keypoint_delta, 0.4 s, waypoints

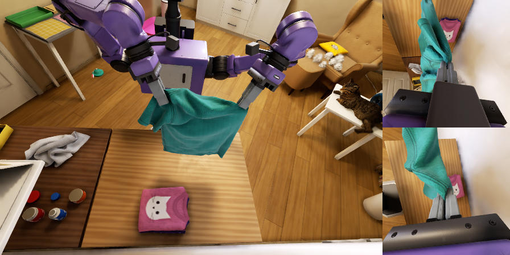R -47 372 347, 41 85 -34, -3 -36 -93, 7. L 195 371 352, -39 85 -36, 7 -36 -93, 2. Base. Camera 883, 8 82 56, 100 -10 0

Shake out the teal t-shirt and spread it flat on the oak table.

R500500499499501505499498496 L499500501501501502502498494 B500500500
